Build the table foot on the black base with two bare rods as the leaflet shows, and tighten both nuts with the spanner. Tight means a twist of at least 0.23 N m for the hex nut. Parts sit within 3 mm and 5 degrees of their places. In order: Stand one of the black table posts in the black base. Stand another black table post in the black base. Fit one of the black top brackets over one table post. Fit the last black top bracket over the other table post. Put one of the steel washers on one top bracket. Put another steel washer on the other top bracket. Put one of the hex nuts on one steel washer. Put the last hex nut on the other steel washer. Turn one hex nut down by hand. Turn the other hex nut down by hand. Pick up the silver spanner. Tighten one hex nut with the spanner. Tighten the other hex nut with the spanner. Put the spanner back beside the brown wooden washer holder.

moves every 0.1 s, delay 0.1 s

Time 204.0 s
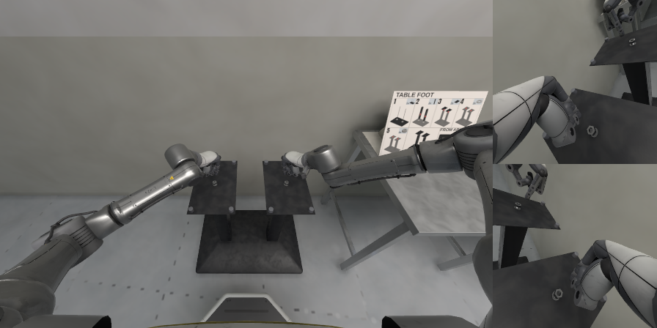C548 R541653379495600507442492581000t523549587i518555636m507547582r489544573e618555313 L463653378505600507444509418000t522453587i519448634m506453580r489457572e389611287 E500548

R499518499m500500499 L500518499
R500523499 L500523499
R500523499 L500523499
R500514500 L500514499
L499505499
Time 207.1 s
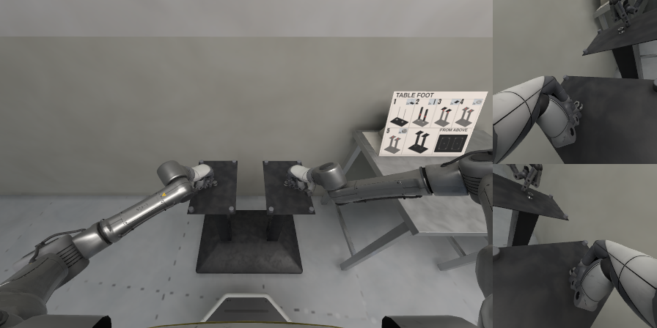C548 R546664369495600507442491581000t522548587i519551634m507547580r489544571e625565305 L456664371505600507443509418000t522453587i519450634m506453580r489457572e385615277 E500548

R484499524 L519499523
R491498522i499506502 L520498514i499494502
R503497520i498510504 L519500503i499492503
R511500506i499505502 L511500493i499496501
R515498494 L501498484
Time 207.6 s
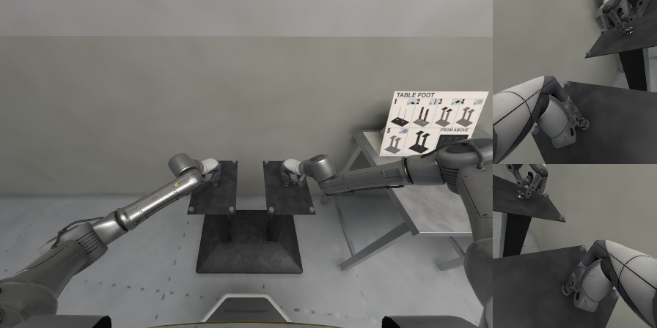C548 R542664378495600507442492581000t522547587i519548633m507547580r489544571e617565311 L463664378505600507443509418000t522453587i519449634m506453580r489457572e392615284 E500548

R517498479i500503501 L488498474i500499500
R516499473 L481499474i500502500
R507499476 L481501483i501507498
R498499486e503500497 L481502495i501515497
R489500494e495500505 L482501507i501516496
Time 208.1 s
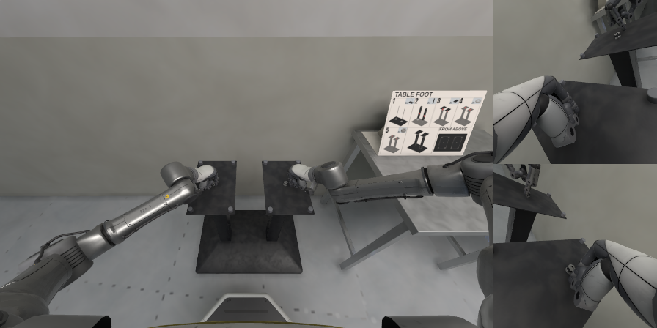C548 R548664370495600507443491581000t522548587i519550634m507547580r489544571e624566305 L459664368506600508442509419000t522453587i519438637m506453580r489457572e385616277 E500548

R484500505e489501511 L493500516i501509497
R482500518e481501518 L510500524i500504499
R484500524e478501520 L519499524
R493498523i499504502e484500514 L520498514i500498501
R505498517i499504501e493499506 L518499502
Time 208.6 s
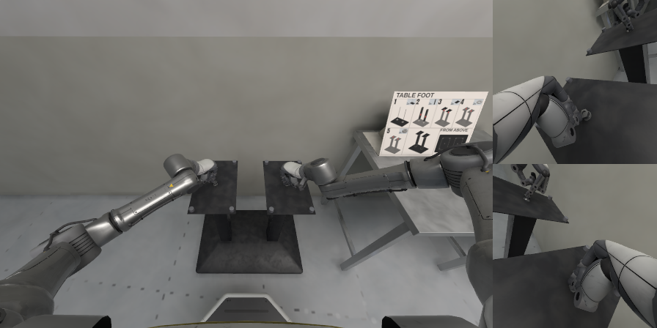C548 R541664376495600507442492581000t522547587i520548633m507547580r489544571e619566311 L460664378505600507443509418000t522453587i519454633m506453580r489457572e389614284 E500548

R510499505i499504501e501500499 L511499492i499495502
R513498494i499504501e508500493 L501498484i499496501
R517498480i500502501e517502484 L488499475i499498501
R517499473i499503501e520500481 L481500474
R507500476 L479501483i501505499
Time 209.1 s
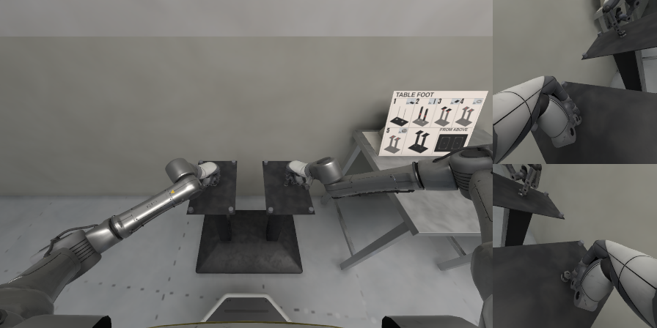C548 R547664374495600507443491581000t522548587i518558636m507547580r489544571e621565307 L462664371506600508443510419000t522453587i517436638m506453580r489457572e389616280 E500548

R497499485i501495498 L479502496i501513497
R489499495i501496499 L484500508i500506498
R485501505i501496499 L498501515i500504499
R483500518i500499500 L512499523
R484499524 L519499523
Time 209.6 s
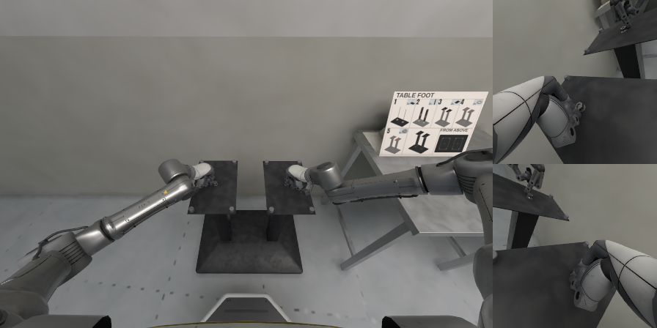C548 R545664371495600507442492581000t522548587i519548633m507547580r489544571e623566306 L457664373505600507443509418000t522453587i519449634m506453580r489457572e386614278 E500548

R492498523i499505502 L519498514i499494502
R504497519i498509504 L518499502i498491504
R511499506i499507502 L512499493i499496502
R514498493i499504501 L502498484i500499501
R517498479i500501500 L489499475
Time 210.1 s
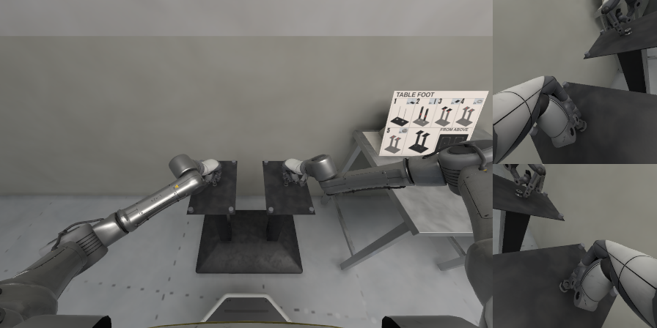C548 R543664378495600507442492581000t522547587i519551634m507547580r489544571e617566311 L464664376505600507443509418000t522453587i518447635m506453580r489457572e391615283 E500548

R516499473i500501501 L480500474i500501500
R507500476 L480501483i501507498
R498499486i500501500e503500497 L480501495i501514497
R490500495e495500505 L485500508i500508497
R485500505i500499500e489501511 L497501515i500502499
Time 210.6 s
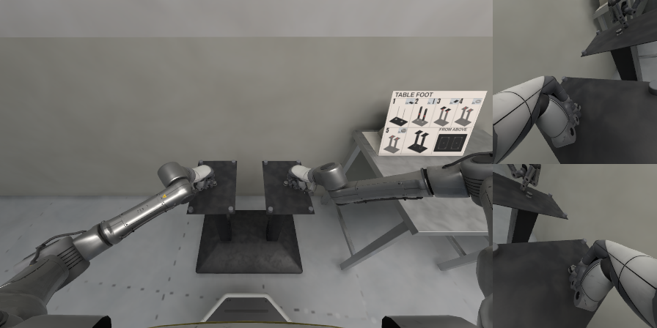C548 R547664369495600507442491581000t522548587i519552634m507547580r489544571e625566305 L456664369505600508443509418000t522453587i519448635m506453580r489457572e384615276 E500548

R483500518e481501518 L512499523i499500500
R484499524i500501501e478500520 L519499523i500499500
R491497523i499507503e483500515 L520498514i499496502
R500496520i497516507e491498508 L518499505i498492504
Re497501502 L512501499i499494503
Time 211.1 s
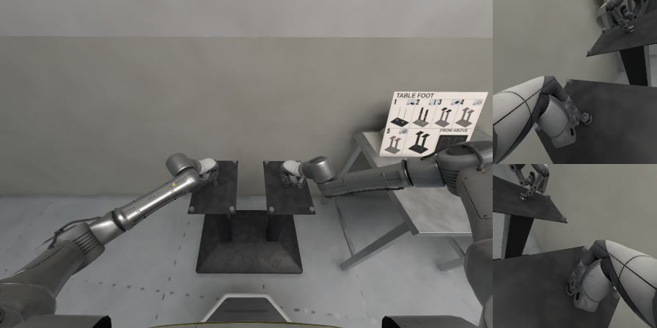C548 R541664378495600507442492581000t522547587i519549634m507547580r489544571e618566311 L462664379505600507443509418000t522453587i519451634m506453580r489457572e391614284 E500548

Ri499502501 L504498498i499496501
Li500497501
Ri500499500 Li500498501
hold
hold
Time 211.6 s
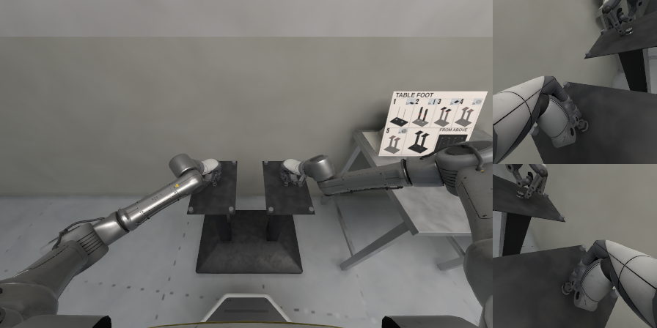C548 R541664379495600507442492581000t522548587i518552635m507547580r489544571e617567311 L463664378505600507443509418000t522453587i519448634m506453580r489457572e392615285 E500548

R500500500
L499499499
hold
hold
hold
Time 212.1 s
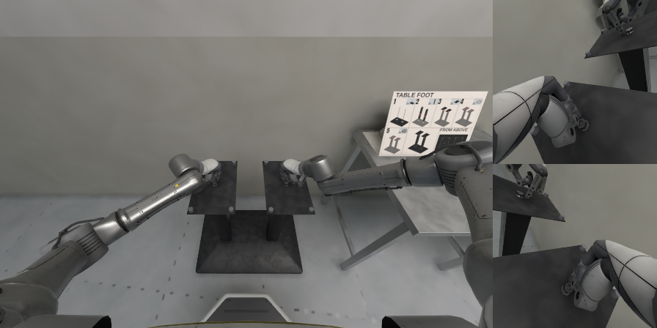C548 R541665379495600507442492581000t522548587i519550634m507547580r489544571e617567311 L463665378505600507443509418000t522453587i519448635m506453580r489457572e392615284 E500548

R505499499 L501500494
R511499496 L501500488
R517499485 L493499478
R518498474e519499483 L484498473
R511499474e515499486 L481500479i501508498
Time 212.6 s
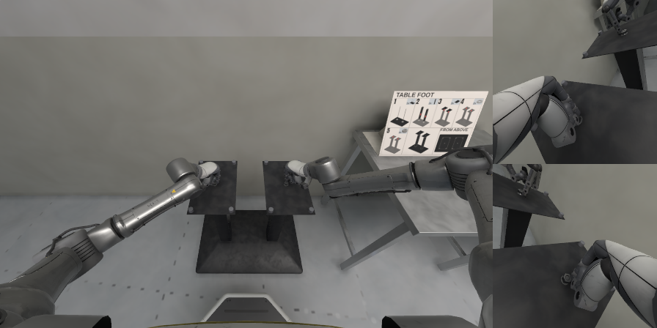C548 R547665375495600507443491581000t522548587i518556636m507547580r489544571e620566308 L462664372505600508443509418000t522453587i518436638m506453580r489457572e390616280 E500548

R500499481i501497499e506503493 L480501491i501518496
R492499492e497503502 L481501504i500518495
R486501501e491500509 L492501512i500504499
R483501514 L507500521i500499500
R482500523 L518499525i500498501
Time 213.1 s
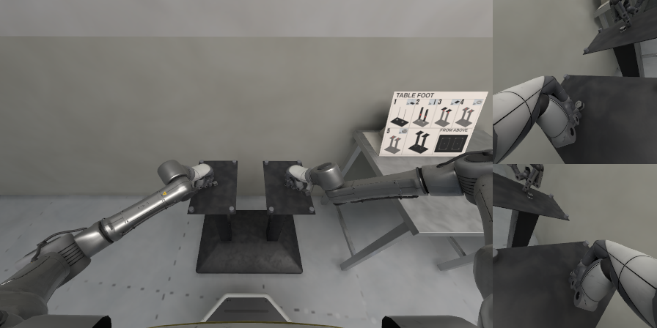C548 R545665370495600507442492581000t522547587i519549634m507547580r489544571e624567306 L456665372505600507443509418000t522453587i519451634m506453580r489457572e385615277 E500548

R488497523i499503501 L519498518i500498501
R500496522i498509504 L519499506i499497501
R509499509i499504501 L512500495i499497501
R513499498i499504501 L504498487
R517498484i499504501 L492498477i500498501
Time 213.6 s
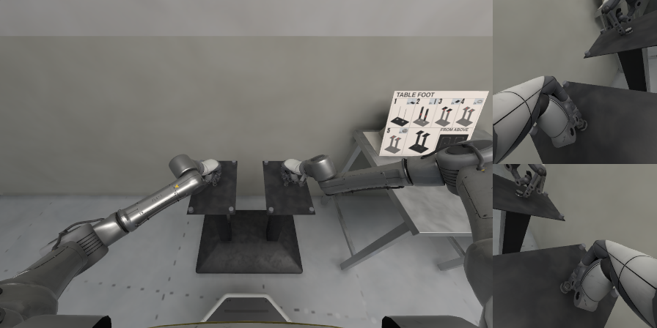C548 R543665378495600507442492581000t522547587i519550634m507547580r489544571e617566311 L463665377505600507443509418000t522453587i519449634m506453580r489457572e392615283 E500548

R517499474i500499500 L482499472
R510500475 L480501480i501505499
R499499482i501496499 L480502492
R492500492 L482501505i500512497
R486500501 L492501512i500505498
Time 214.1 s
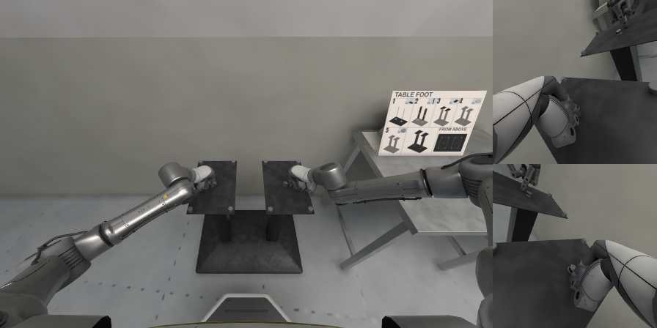C548 R547665370495600507443491581000t522548587i519551634m507547580r489544571e624567305 L456664369505600508443509418000t522453587i519447635m506453580r489457572e385616276 E500548

R483500514 L507499521i500502499
R482499523e477499522 L518499525i500499500
R489498523i499505502e481498518 L519499517i500501500
R500496521i497514506e490498509 L519499505i499493503
R509499509i498507502e499499501 L513499495i499498501
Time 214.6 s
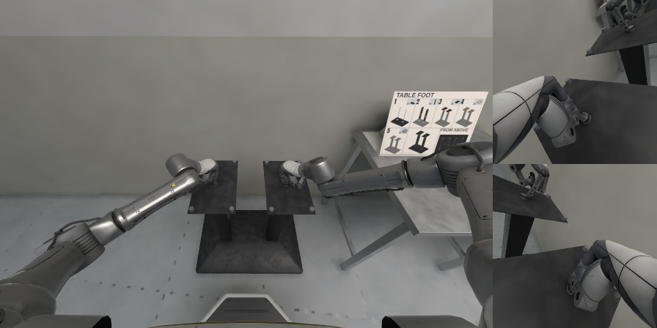C548 R541665378495600507442492581000t522547587i519550634m507547580r489544571e618567311 L462665378505600507443509418000t522453587i519451634m506453580r489457572e391614284 E500548

R513499497i499503501e505499496 L505498487i499496501
R517498484i500501500 L492499477i500498501
R518499474 L482499472i500498501
R510500475i500498499 L479501479
R499499482i501496499 L479502492i501513497
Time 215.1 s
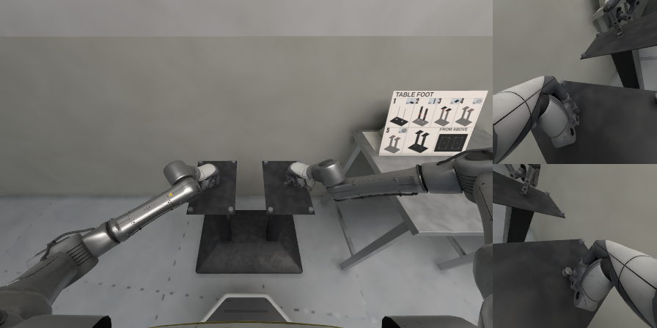C548 R548665372495600507443491581000t522548587i518554635m507547580r489544571e622566306 L460664369506600508443509419000t522453587i519439637m506453580r489457572e387617278 E500548

R491500493 L485500506i500505498
R487500501 L494500512i500501500
R484500513i500499500 L508499520
R482499523 L518499524
R488498524i499505502 L519498518i500499500
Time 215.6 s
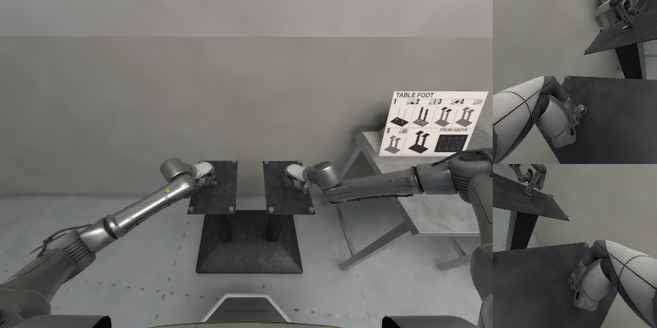C548 R543665372495600506442492581000t522547587i520542631m507547580r489544571e622567307 L457665375505600507443508418000t522453587i520456631m506453580r489457572e387615280 E500548

R499496521i497514506 L519498506i498491504
R509499509 L515500495i498493503
R513498498 L506498487i499496502
R517499484 L493499477i500498501e488501485
R518499474i500501500 L482499472
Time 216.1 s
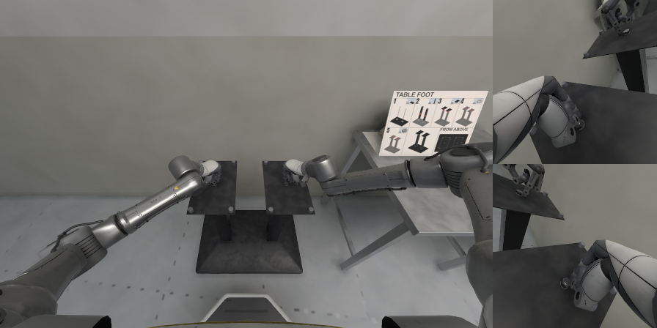C548 R544665377495600507442492581000t522548587i518553635m507547580r489544571e618567310 L463664375505600507443509418000t522453587i518446635m506453580r489457572e391616282 E500548

R510499475 L480500479i501507498
R499499482e505501495 L480502491i501517496
R492499493i500502501e497500503 L481502505i501517495
R486500501i500502501e492501508 L493501513i500504499
R483500514e484502515 L507499521i500499500
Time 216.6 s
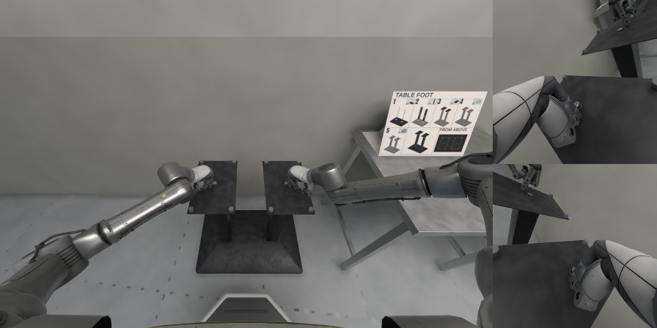C548 R547665370495600507442491581000t522547587i519550634m507547580r489544571e625567305 L456665370505600507443509418000t522453587i519452633m506453580r489457572e384615276 E500548

R482500523e478501520 L518499525i499498501
R490498523i499505502e481497518 L519498518
R499497521i497514506 L518499506i499497501
R504499510i498507502 L509500500i499496501
L504498498i499497501
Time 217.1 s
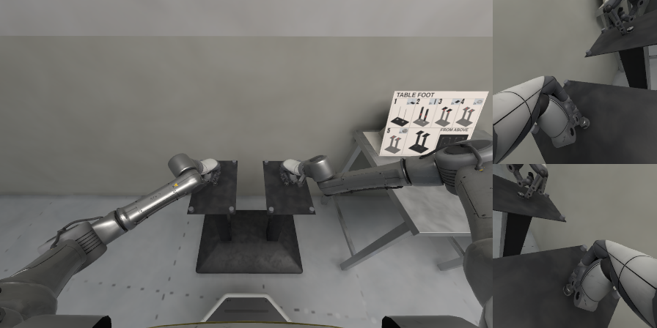C548 R541665379495600507442492581000t522547587i519551634m507547580r489544571e617566311 L463665378505600507443508418000t522453587i519451633m506453580r489457572e391614284 E500548

Li500498501
Ri500502501 Li500499500
R500499499i500501500 L499500499i500501500
R505499499i500499500 L501499494
R511499496 L501499488
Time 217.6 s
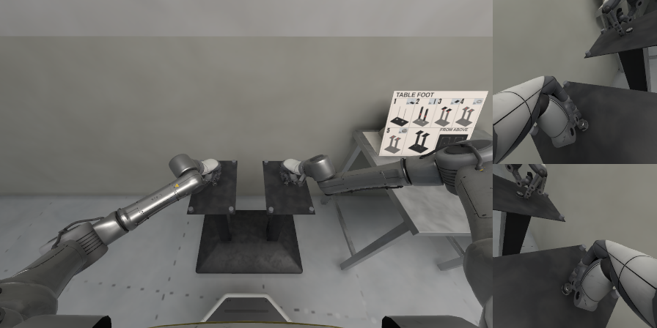C548 R541665379495600507442492581000t522548587i519552635m507547580r489544571e617566312 L463665378505600507443509418000t522453587i519449634m506453580r489457572e392615285 E500548

R517499484 L492499478
R518499474 L483499473
R511499474i500497499 L481500479
R499499482i501497499 L480502490i502518496
R491500492i500499500 L481502503i502523494
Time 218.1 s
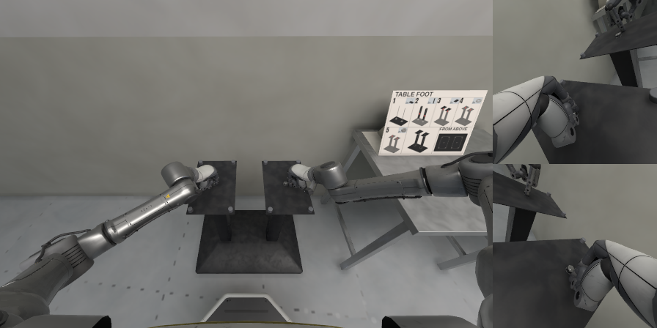C548 R548664370495600507443491581000t522548587i518552635m507547580r489544571e623566305 L459664368506600508442510419000t522453587i518434638m506453580r489457572e385616277 E500548

R485500501 L487500514i501511496
R483500514 L506500521i500499500
R483500524 L518499525i499495502
R490498524i499504501 L519498518
R500496521 L518499506
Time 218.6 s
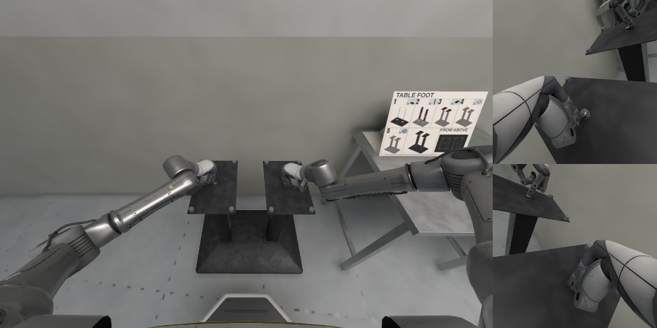C548 R540665375495600506442492581000t522546587i520545632m507547580r489544571e619568310 L459664378505600507443509418000t522453587i519452633m506453580r489457572e389614283 E500548

R509499508i499504502 L511500495
R512498498 L505498487
R516498484 L492499477
R518499474 L482500472
R512500475i500499500e514500486 L480501479i501505499
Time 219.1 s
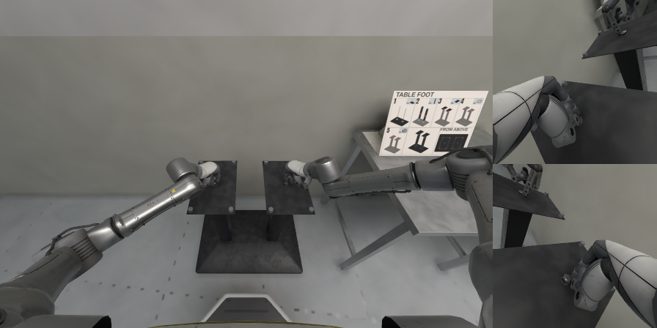C548 R546664375495600507442491581000t522548587i517559636m507547580r489544571e620567308 L462664372505600508443510418000t522453587i517437638m506453580r489457572e389616280 E500548

R500500481i501496499e505502494 L480502491i502517496
R492500492i501497499e498503501 L481502503i501523495
R486499500i500498499e492501508 L484504510i500526494
R481499514i501495498e483500517 L496507519i501525493
R479500525i500499500e477499522 L512508524i503520494
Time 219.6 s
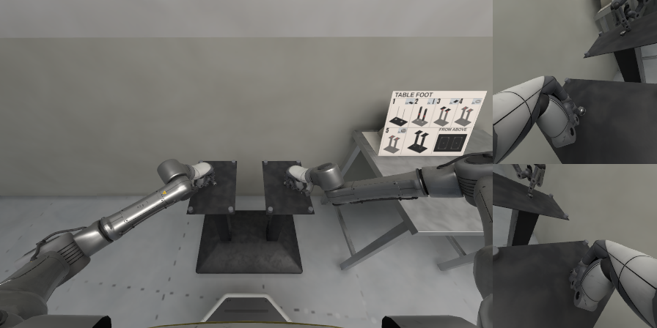C548 R545665371495600507442491581000t522548587i519552634m507547580r489544571e623567306 L457663373506599509443511419000t522453587i518443636m506453580r489457572e384614278 E500548

R488501524 L515508518i502512495
R500500518 L514506506i501505498
R511500511 L510504495
R513499499i499503501 L509503487i499497502
R518499484 L501503475i499495502
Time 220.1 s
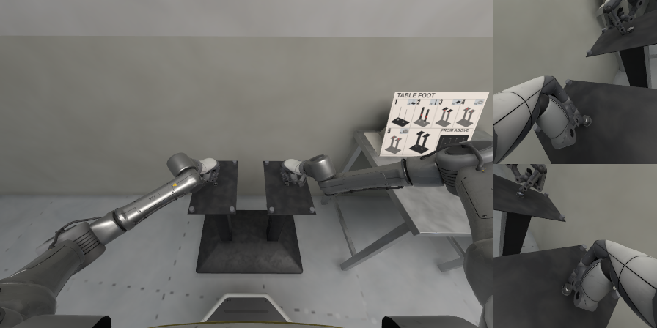C548 R543665379495600507442492581000t522548587i519551634m507547580r489544571e618566311 L462663378504600508443509418000t522455587i521462629m506453580r489457572e391614284 E500548

R520499474i500501500 L494505468i499496502
R513499475i501496499 L491507473i499499500
R503500480i502490498 L492508483i500505498
R493500489i501492497 L495508494i501508498
R487499500i500497499 L496507507i501506498
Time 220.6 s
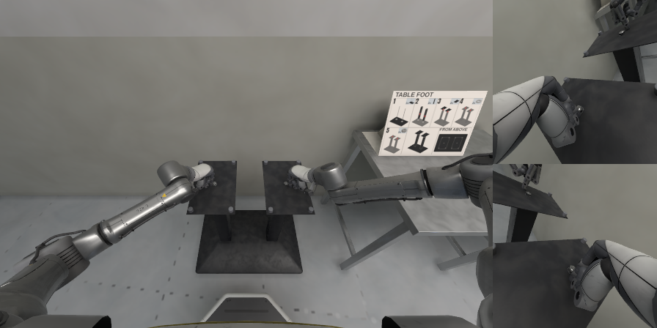C548 R548664369495600507443491581000t522548587i519554635m507547580r489544571e625567304 L456664369505600508443509418000t522453587i519450634m506453580r489457572e384615276 E500548

R482500515 L506500521i500499500
R481500525 L516499527
R488499522i499504501 L518499518i500498501
R499499519i498512505 L520499506
R509502513i496520508 L515502496i499495502
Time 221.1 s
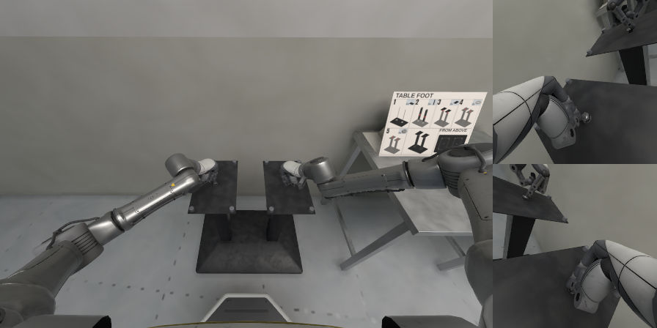C548 R541664377495600507442492581000t522545587i521540630m507547580r489544571e619567312 L462664379505600507443509418000t522454587i520453633m506453580r489457572e391614285 E500548

R513504501i499508503 L506502489i499495502
R517498484i499504502 L492498478i499497501
R518498472i499504501e520500481 L482498471i499498501
R512499474e515500485 L480500478i500504499
R500500481i500497499e506502493 L480502490i502518496
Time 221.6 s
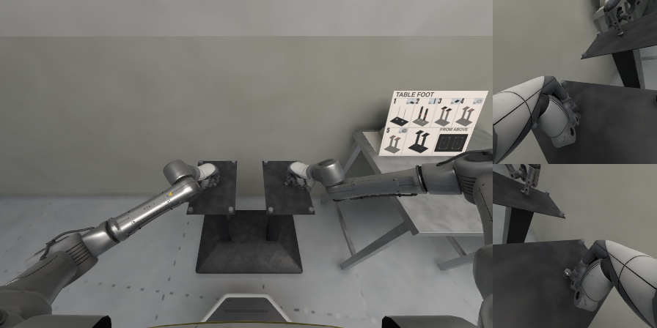C548 R548665372495600507443491581000t522548587i518556636m507547580r489544571e622567306 L460664369506600508443510419000t522453587i517431638m506453580r489457572e387616278 E500548

R492500492i501496499e498503501 L481505503i502519496
R486500501i501496499e492501508 L485507512i502524494
R482500515i500498500e484500516 L493507522i500524494
R479499525i500499500e478499521 L504507527i500524493
R487499524 L512509517i502516494
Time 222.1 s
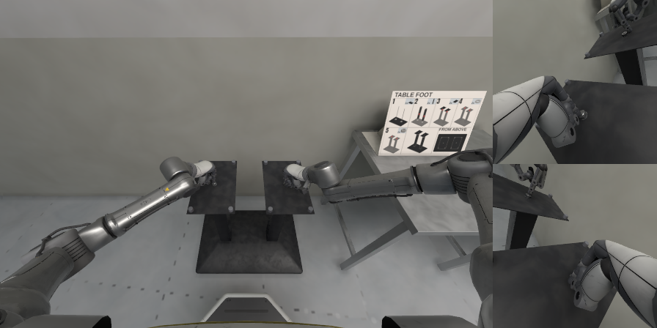C548 R542665373495600507442491581000t522547587i520542631m507547580r489544571e621568308 L458663376506599508442510419000t522453587i519449634m506453580r489457572e386614281 E500548

R498499519i498511505 L512507507
R503501513i497514507 L509505501i499500500
R502503503i499506502 L505503500i499500500
Li500501500
Ri500503501 Li500501500
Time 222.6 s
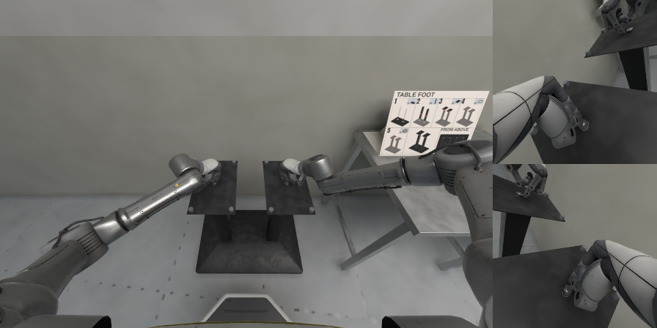C548 R541665379495600507442492581000t522548587i519549634m507547580r489544571e616567311 L463665378505600507443508418000t522454587i520454632m506453580r489457572e392615284 E500548

Li499500500
hold
R500499499
Ri500498500 Li500499500
Ri499500500 L500498499i500498501
R500499499
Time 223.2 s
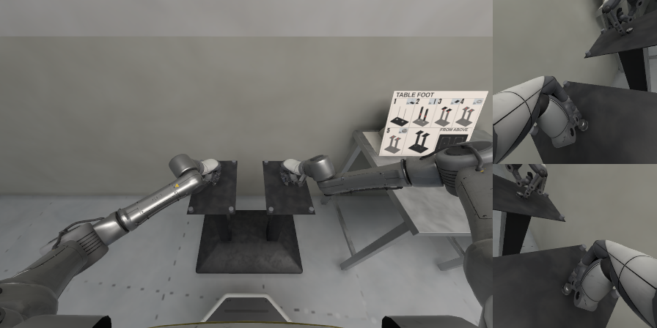C548 R541665379495600507442492581000t522548587i519551634m507547580r489544571e617567311 L463665378505600507443509418000t522453587i519452633m506453580r489457572e392615284 E500548

hold
Li499498501
R500492499 L500493499i499498501
R500481499 L500481499
R500473499 L500473499i500499500
R500473499 L500473499e493488509
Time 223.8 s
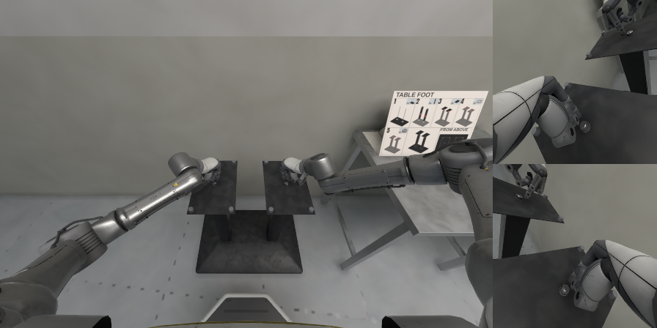C548 R541661379495600507442491581000t522547587i519550634m507547580r489544571e618564311 L463661378505600507443509418000t522453587i519450634m506453580r489457572e391614285 E500548

R500480499 L500480499
R500491499 Li500498501
L500498500
L500499500
hold
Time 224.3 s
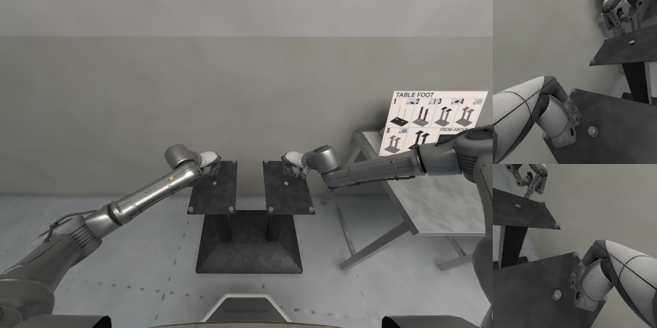C548 R541653379495600507442491581000t522547587i519550634m507547580r489544571e619556312 L463653378505600507443509418000t522453587i519450634m506453580r489457572e389611287 E500548

hold
Ri500502501
Rt499500508i498511503
Rt496493530i497530505
Rt491468545i498542503
Rt488450536i499547498
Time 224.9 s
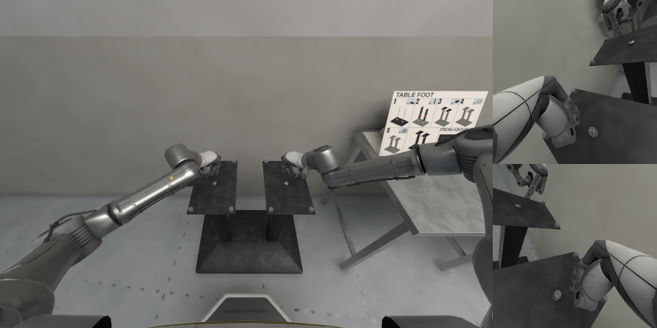C548 R541653379495600507442492581000t521547599i517563637m507547580r489544571e619556312 L463653378505600507443509418000t522453587i519449634m506453580r489457572e389611287 E500548

Rt491452515i500533495
Ri500517496
Rt498489497
hold
R500498499500499500500t500502500i500499500 L498498497
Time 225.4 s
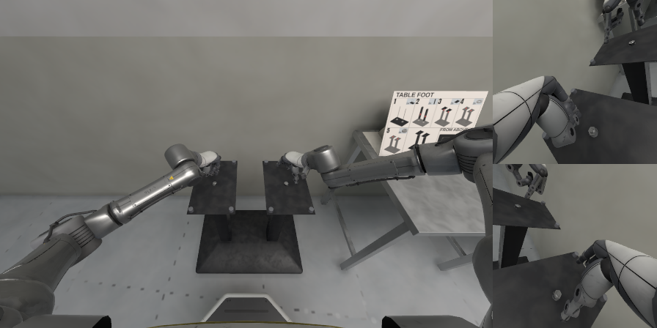C548 R541653379495600507442492581070t509492634i516609635m507547580r489544571e619556312 L463653378505600507443509418000t522453587i519449634m506453580r489457572e389611287 E500548

R503496500500493500500t501506501i500496501 L489494489
R506494501500486500500t501509501i500493500 L478490480499500501500
R508493502500481500500t502510500i500494499 L470487474498500501500
R509493502500479499500t502511500i500494499 L466486470498500501500
R510492502499478499500t502510497i500494499 L465486469498500501500
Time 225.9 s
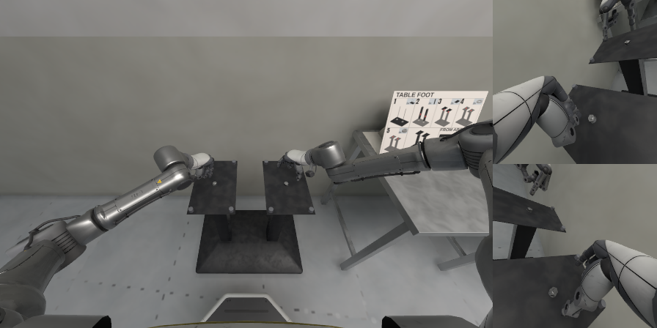C548 R544651379494600506429492569057t510500634i516600636m507547580r489544571e619553312 L455649371504600506443508418000t522453587i519449634m506453580r489457572e380608281 E500548

R510492502499477499500t502510494i500492496 L465486469497500501500
R510492502499477500500t503510490i500490492 L465485469497500501500
R510493502499478500500t502510491i500491490 L466485468497500502500
R510493502499478499500t501504495i500491492e485498512 L466485468
R509492502499478499500t500501498i500496496e484500512 L466486470498500501500
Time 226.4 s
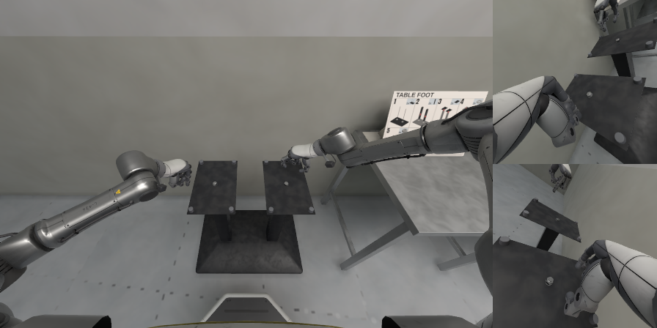C548 R549648381494600503406493534033t514518624i516586628m507547580r489544571e615545317 L437642354502600503443503418000t522453587i519449634m506453580r489457572e363597266 E500548

R508493502499481499500i500496499e485503511 L470488474497500501500
R507495502499485499500t500501500 L477490479
R504497501499492499500t500502500i500498500 L488494487
Rt500501501 L496498495
R500500499500499500500t500503500i501496499m500500499
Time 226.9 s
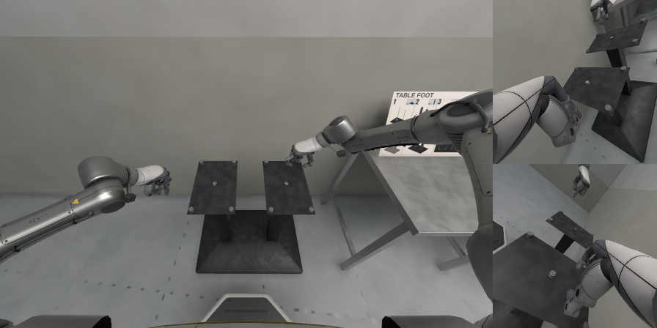C548 R553645382495600500400495505028t515519622i517579624m507547580r489544571e609545321 L423637342500600501443501418000t522453587i519449634m506453580r489457572e352584253 E500548

Rt500500499i500500499m500500501
Rt500499500m500500501
Rt500501500i499502501
Ri500501501 B500498500
B500494500
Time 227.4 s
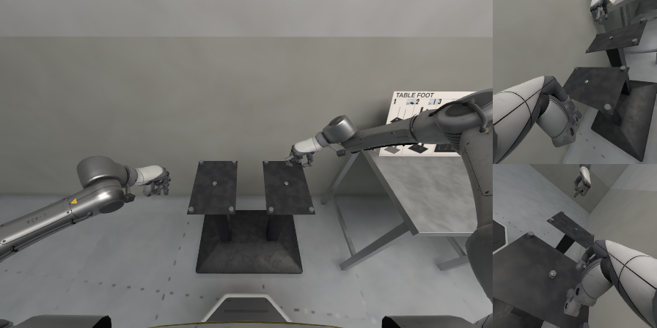C548 R553645382495600500400495504027t515520622i517579623m507547581r489544571e609546321 L423637342500600500443500418000t522453587i519449634m506453580r489457572e352584253 E500548

Rt500501500 B500489500
B500484500
B500479501
B500475501
B500471501
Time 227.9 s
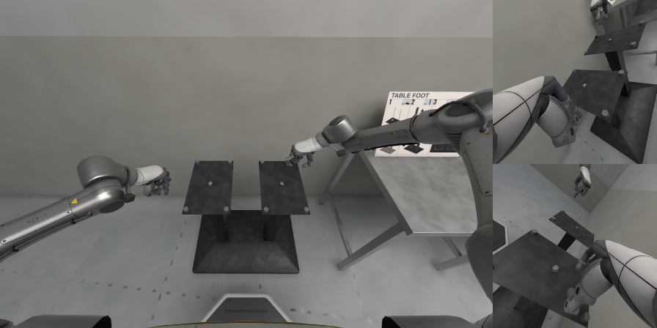C548 R553645382495600500400495504025t515522622i517579624m507547581r489544571e609546321 L423637342500600500443500418000t522453587i519449634m506453580r489457572e353584253 E500548

B500466501
B500462501
B500458501
B500454501
B500451502
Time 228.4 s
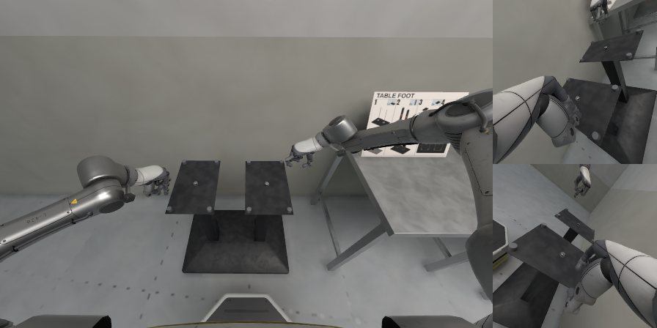C548 R553645382495600500400495504025t515522622i517579624m507547581r489544571e609546321 L423637342500600500443500418000t522453587i519449634m506453580r489457572e353584253 E500548

B500447502
B500444502
B501441502
B501438501
B500436501
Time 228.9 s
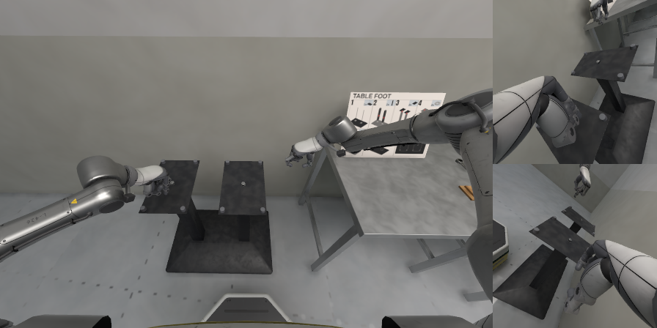C548 R553645382495600500400495504025t515522622i517579624m507547581r489544571e609546321 L423637342500600500443500418000t522453587i519449634m506453580r489457572e353584253 E500548

B500433502
B500431503
B500429502
R501499499 B500428502
B500427502
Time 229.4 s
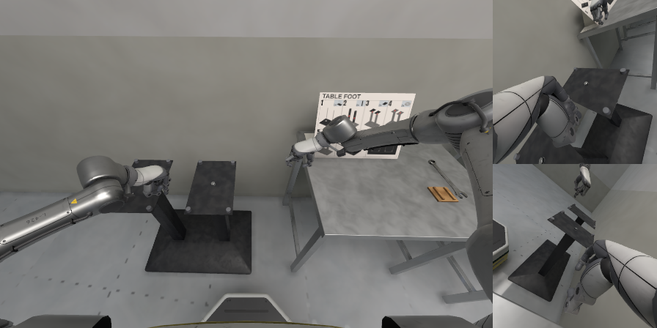C548 R553645382495600500400495504025t515522622i517579624m507547581r489544571e609546321 L423637342500600500443500418000t522453587i519449634m506453580r489457572e352584253 E500548

B500425502
B501425502
B501424502
B500424502
B500425503
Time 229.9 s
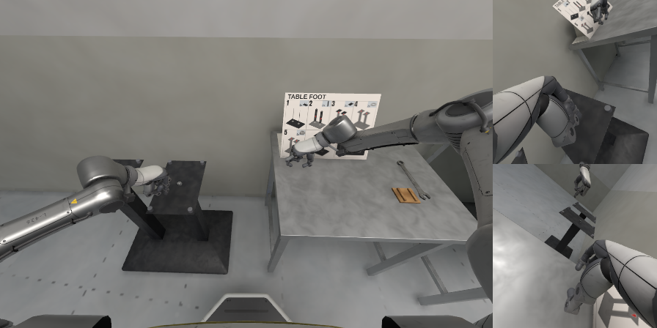C548 R553645382495600500400495504025t515522622i517579624m507547581r489544571e609546321 L423637342500600500443500418000t522453587i519449634m506453580r489457572e352584253 E500548

B500425503
B500426502
B500427502
B500429502
B500430502
